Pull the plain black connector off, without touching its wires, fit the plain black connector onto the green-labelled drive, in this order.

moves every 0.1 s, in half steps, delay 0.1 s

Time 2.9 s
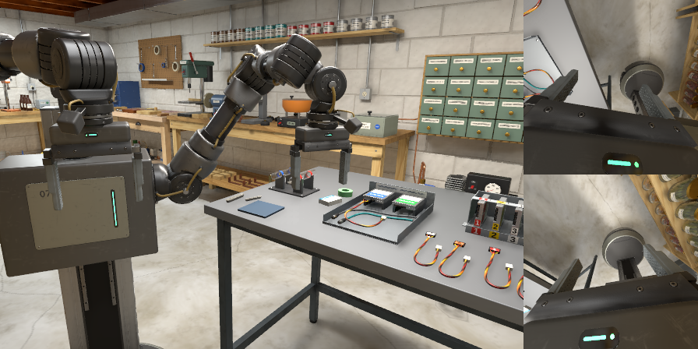C515 R434548393500600500407500463110e367487428 L534555444500600500407500463110e500491498

hold
hold
hold
hold
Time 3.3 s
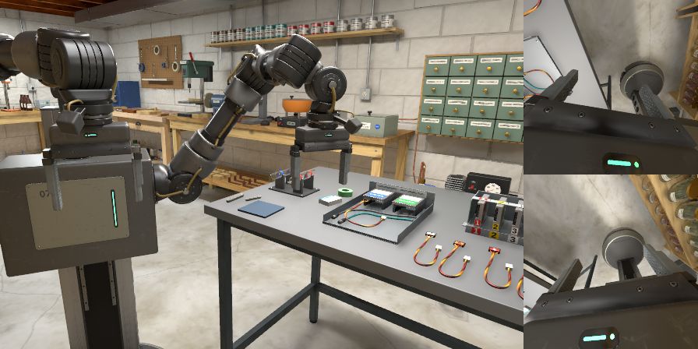C515 R434547393500600500407500463110e367487428 L534555444500600500407500463110e500491497

L504502506502512500460 B500500500
L510504516502526498460
L517508531504550496460
L527512545508574496500e497498520
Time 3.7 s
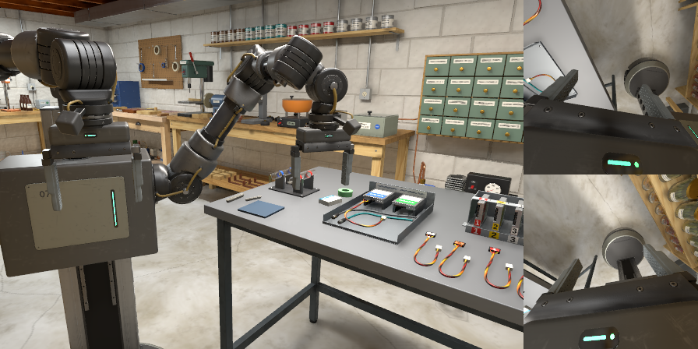C515 R434548393500600500407500463110e367487428 L535555446501600501403501475103e500491498

L534516557512596496460e497498520
L538518563516608496464e497500522
L540520567518614499500e495500524
L540518567520614501500e495498522
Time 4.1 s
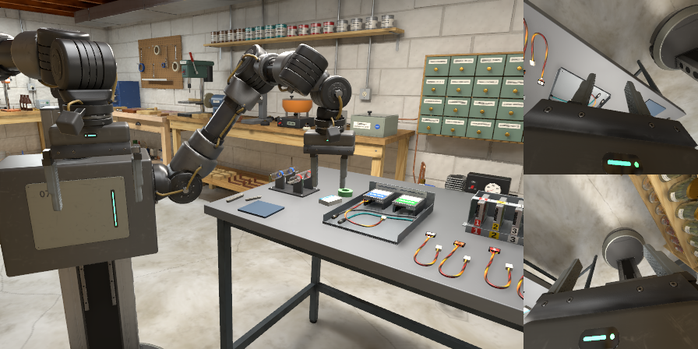C515 R434548393500600500407500463110e367487428 L542559458506600508409502541046e499491502

L542518567522614503500e495498522
L542518567524614505500e497500520
L542520569526614507500e497500520
L540520567526614509500e497500518
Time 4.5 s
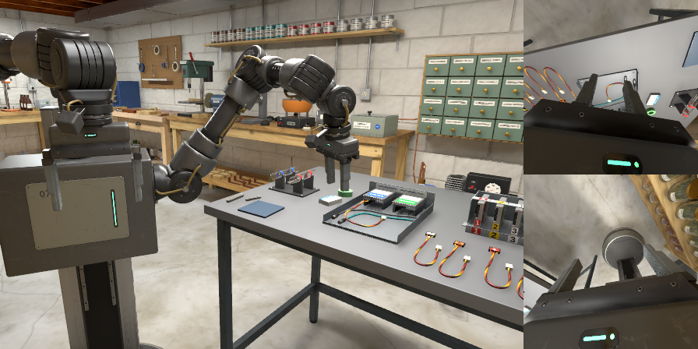C515 R434548393500600500407500463110e367487428 L551563471512598515465490593046e499491506

L540518567528614511500e498500516
L540518567532612513500e498502514
L540518567534612515500e500502512
L542518567533610519500e502502512
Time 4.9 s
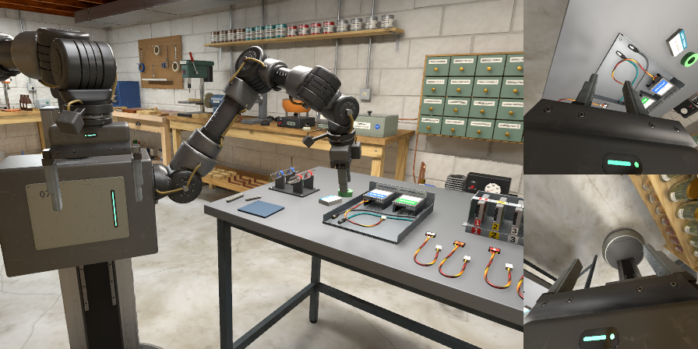C515 R434547393500600500407500463110e367487428 L559567485519596522541471586046e499491510

L542518569535610521500e511510520
L540518567537608521500e513512520
L540518567539606523500e517518525
L540518567541606525500e513514518
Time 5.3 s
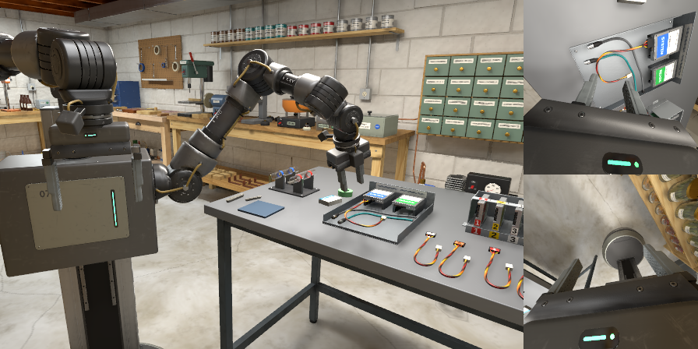C515 R434548393500600500407500463110e367487428 L568571498525592529591467525046e500493513

L540520567541600527500e517518523
L540524567539592527500e517520523
L540528565533574523500e519522523
L538534563525558517500e517520519
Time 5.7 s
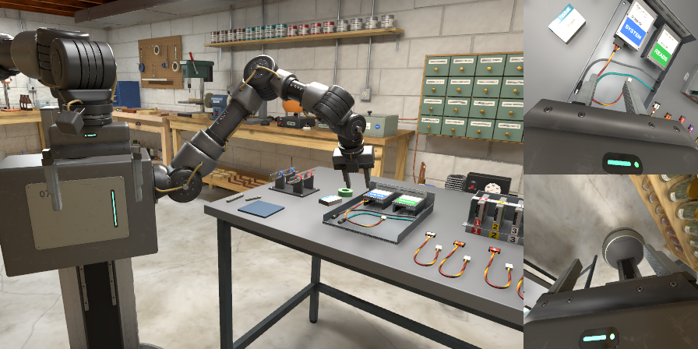C515 R434548393500600500407500463110e367487428 L576575512530588536588488455046e504496518

L532532551516536510500e516518516
L523528541510518506500
L513518524504508502500
L508510512502504500500
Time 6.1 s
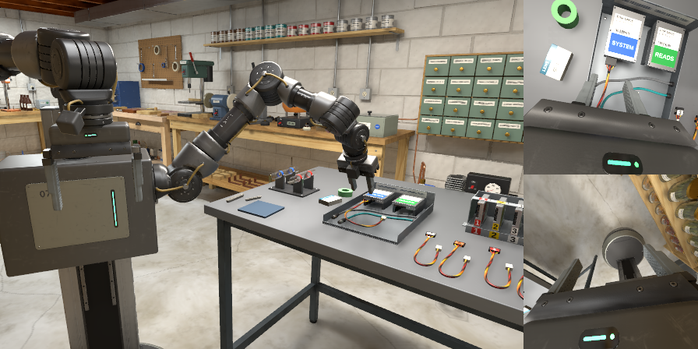C515 R434547393500600500407500463110e367487428 L582581522532587538576500436046e507500521

hold
L500500502
hold
hold
hold
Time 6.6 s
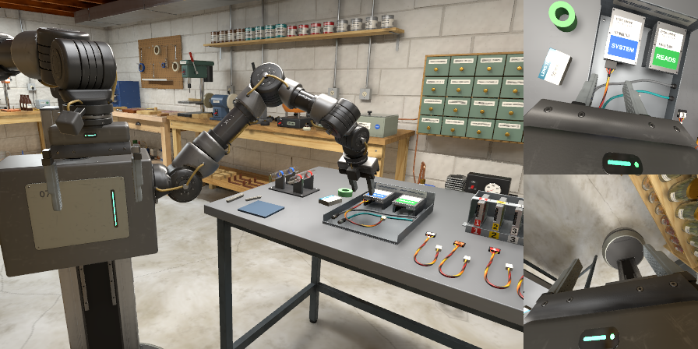C515 R434548393500600500407500463110e367487428 L583582523533587538576500435046e508501522

L502502504
L506508510500498500500
L509520518
L513528522
L515534522
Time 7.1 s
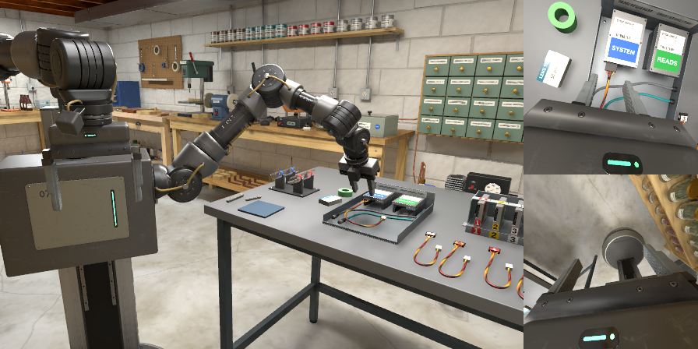C515 R434548393500600500407500463110e367487428 L584584525532587538576500435046e509502523

L515534518
L512530514
L508524510
L504514506
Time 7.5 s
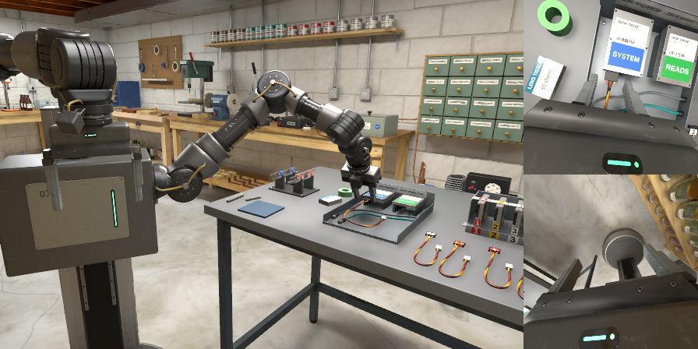C515 R434548393500600500407500463110e367487428 L587591529532587538576500435046e512507525

hold
L500502502
hold
L500500500
hold
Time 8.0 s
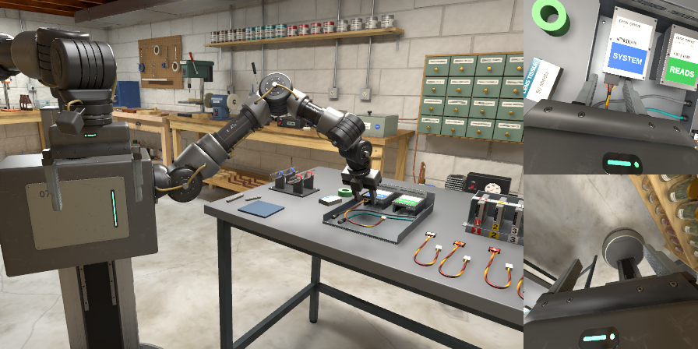C515 R434548393500600500407500463110e367487428 L588593530532587538576500435046e513508525

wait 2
L498498500500498500460
L498500500500498500460
L500500500500500500460
L500500500500500500467
L500500500500500500500
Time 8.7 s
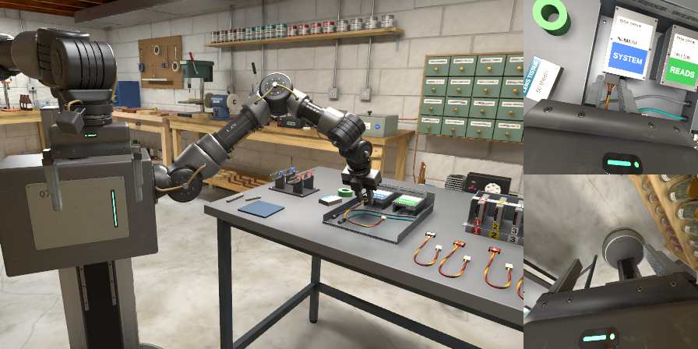C515 R434548393500600500407500463110e367487428 L588593529532587538577500436024e513508525

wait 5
L498500498
L496500496
L492500492
L486498486
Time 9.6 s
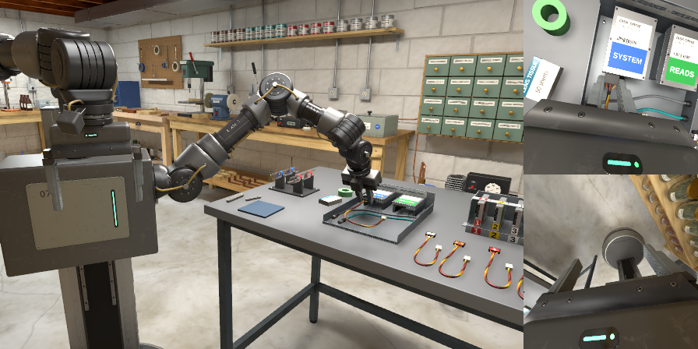C515 R434548393500600500407500463110e367487428 L588593529533586539577500436023e513508525

L483498481
L481498475
L491496474
L509494470
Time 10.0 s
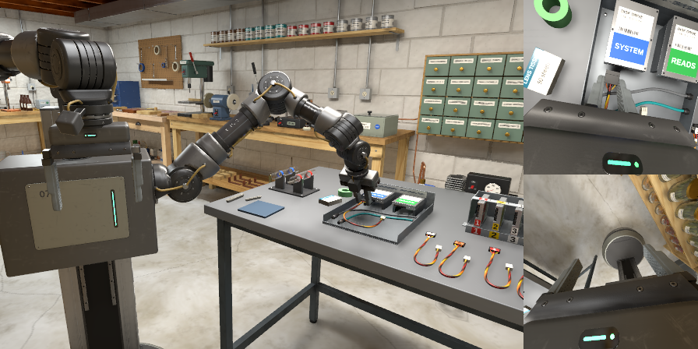C515 R434548393500600500407500464110e367487428 L585593526532586538577500436023e512507524

L531496461
L550498451
L560500448
L562502452
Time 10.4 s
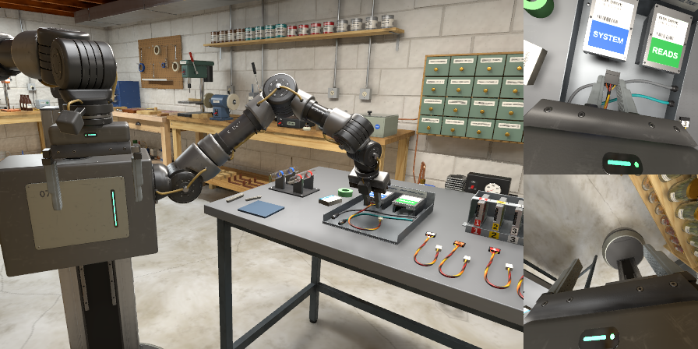C515 R434547393500600500407500464110e367487428 L592592518532587538577500436023e516508516

L553502464
L543502475
L528502489
L516500496
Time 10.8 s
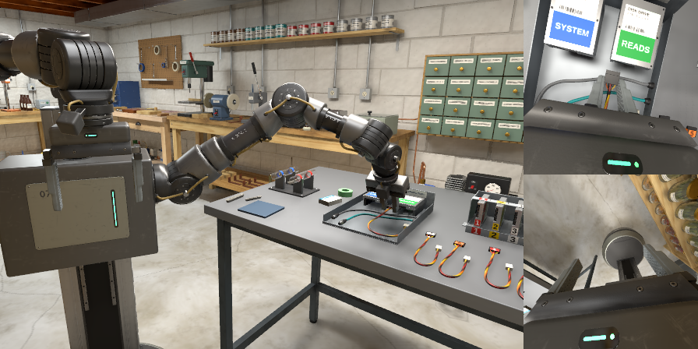C515 R434548393500600500407500463110e367487428 L602593511532587538577500436023e522514504

hold
hold
L500500500
hold
hold
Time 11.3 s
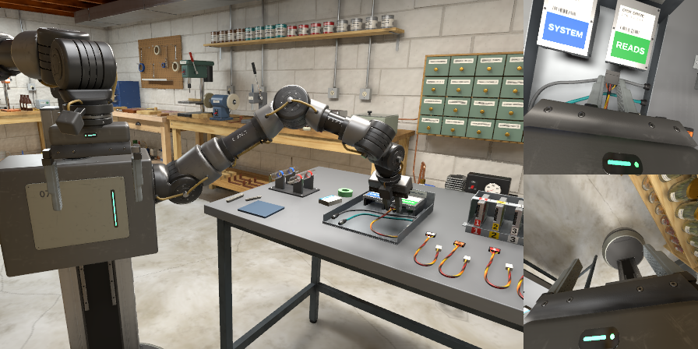C515 R434547393500600500407500463110e367487428 L603593511532587538577500436023e523516503

hold
L502498502
L504498504
L508500508
L510500510
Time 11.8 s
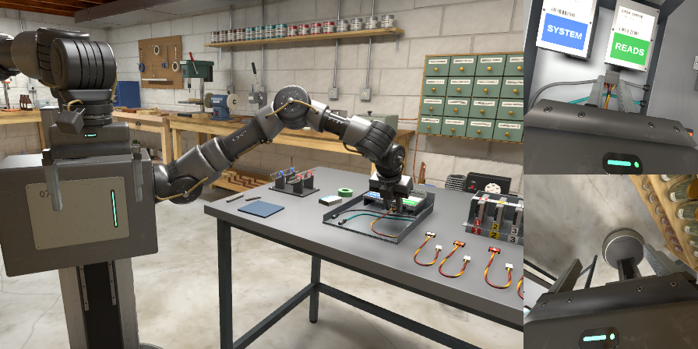C515 R434548393500600500407500463110e367487428 L604593511532587538577500436023e524516503

L512500512
L512500514
L514500516
L517500521e504506492
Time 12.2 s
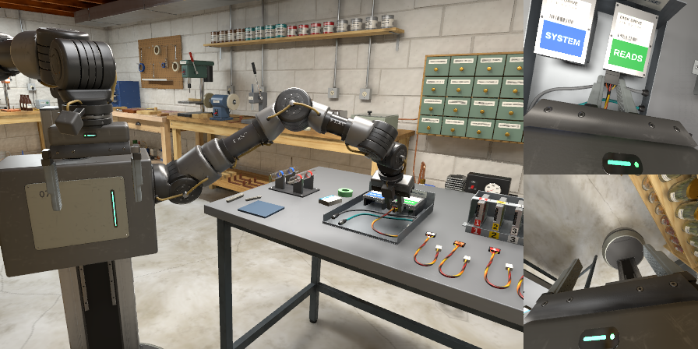C515 R434548393500600500407500464110e367487428 L606593513531587538577500436023e524517502

L517500521e502502488
L518500517e500500490
L515500518
R506500504
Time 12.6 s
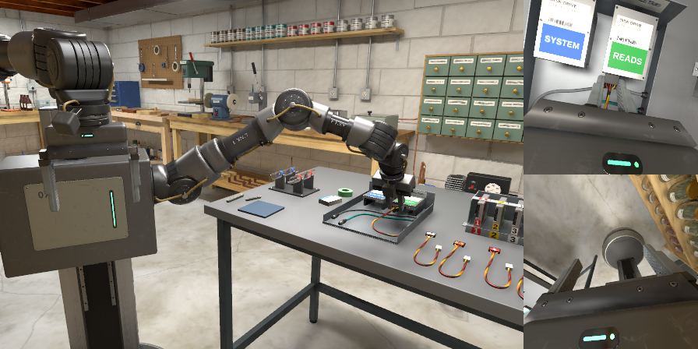C515 R433548393500600501407500464110e366487428 L606593514530588537577501436023e525518501

R506500506
hold
hold
L514500516
L512500514
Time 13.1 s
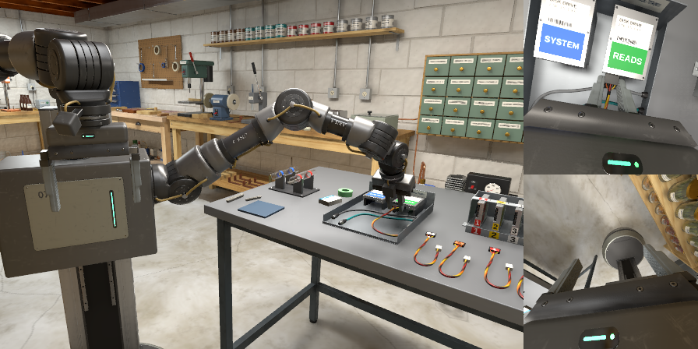C515 R434548393500600501407500464110e367487428 L606593514530588537576500436023e525517501

L506500508
R502498504 L502500504
L500500500
L498500498
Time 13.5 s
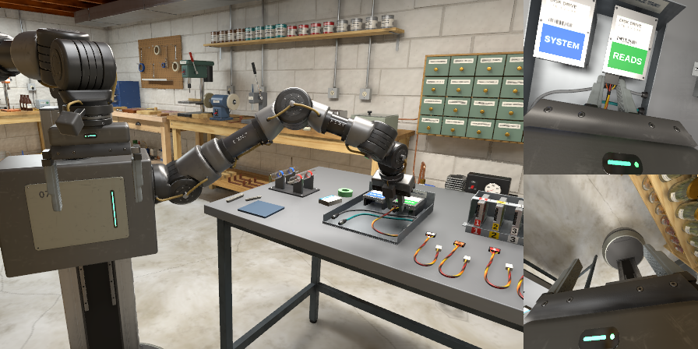C515 R434548393500600500407500463110e367487428 L606593514531587537576500436023e524517501

L496500500
R498500500 L496500498
R496500498
L496500496
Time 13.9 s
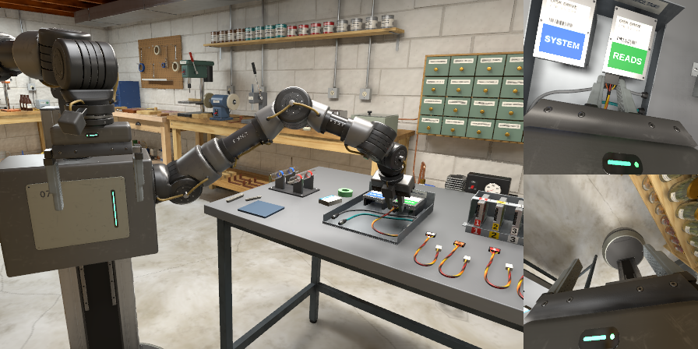C515 R435548394500600500407500463110e367487428 L607593514533586538577500436023e524516501

hold
L498500498500500502523
hold
L500500500
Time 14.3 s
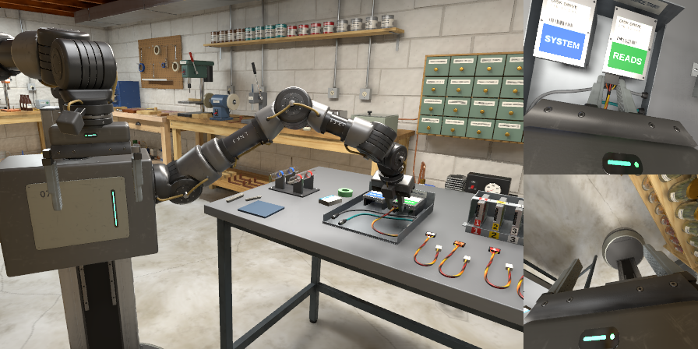C515 R434548393500600500407500463110e366487428 L607593514532586539577500436023e524516500

R500500500
R502500502 L500500504500498500500
hold
hold
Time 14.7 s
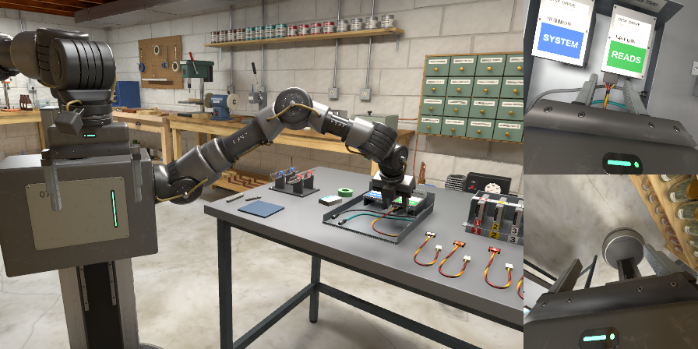C515 R434548393500600500407500464110e366487428 L607593513532587539577500436046e524517500

hold
L498498500
hold
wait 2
L498494496
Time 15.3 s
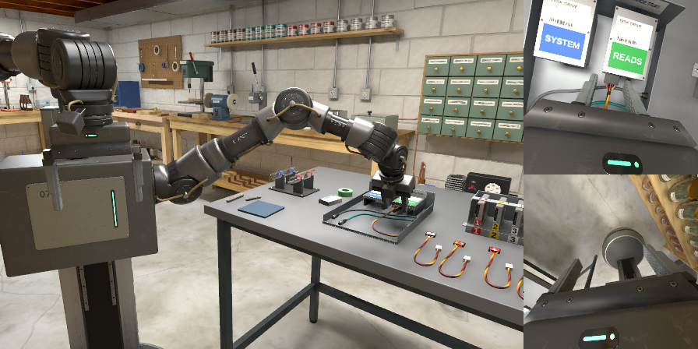C515 R434548393500600500407500463110e367487428 L606593514532587539577500436046e524517500

L494484494
L486468490
L476452487
L466432487
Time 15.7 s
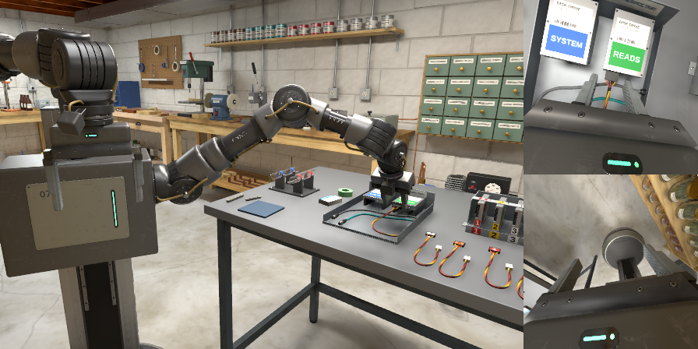C515 R434548393500600500407500463110e367487428 L605589512532586539577500436046e523515500

L456418491
L452414495
L454422499
L466442501
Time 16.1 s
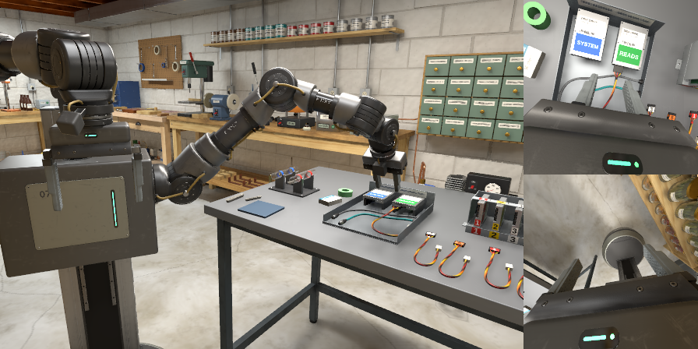C515 R434548393500600500407500463110e367487428 L596574511532586539577500436046e514504500

L480462501
L492482500
L498494500
L498500500
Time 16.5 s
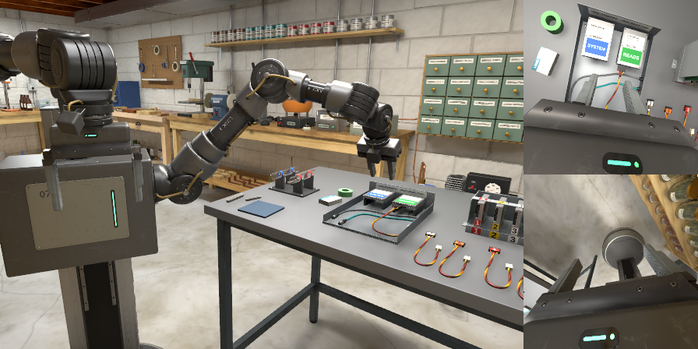C515 R434548393500600500407500463110e367487428 L593567511532587539577500436046e509499500

hold
hold
hold
hold
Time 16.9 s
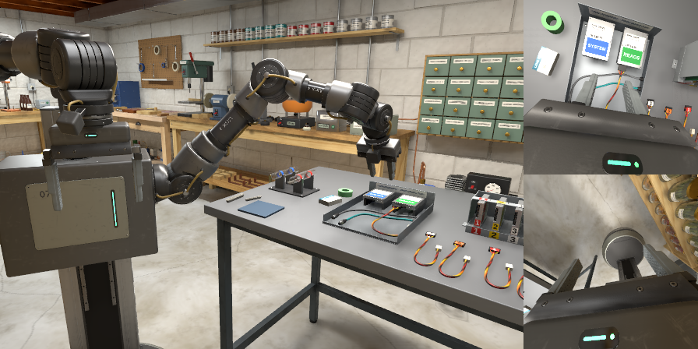C515 R434548393500600500407500463110e367487428 L593567511532587539577500436046e509499500

hold
hold
hold
hold
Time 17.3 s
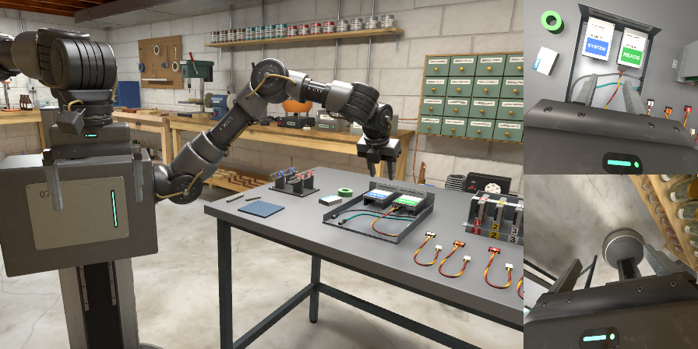C515 R434548393500600500407500463110e367487428 L593567511532587539577500436046e509499500

done
